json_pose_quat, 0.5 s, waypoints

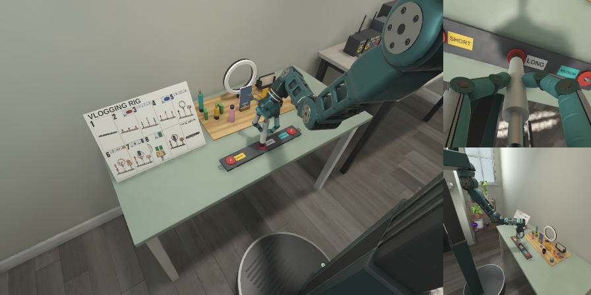R 437 -220 129, -1 0 -100, -46 -89 0, 18, tips 0 -18 151, 14 8 150, -16 9 151. Base. Camera 61 434 846, 46 -47 -76, -72 -70 0
{"arm": {"position": [0.437, -0.220, 0.129], "rotation": [0.001, 0.971, -0.238, -0.003], "gripper": 0.018, "thumb": [0.000, -0.018, 0.151], "index": [0.014, 0.008, 0.150], "middle": [-0.016, 0.009, 0.151]}, "base": [0.000, 0.000, 0.000]}

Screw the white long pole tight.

{"arm": {"position": [0.436, -0.220, 0.131], "rotation": [-0.002, 0.877, -0.480, 0.000], "gripper": 0.003, "thumb": [0.000, 0.009, 0.134], "index": [-0.014, -0.010, 0.128], "middle": [0.014, -0.011, 0.127]}}
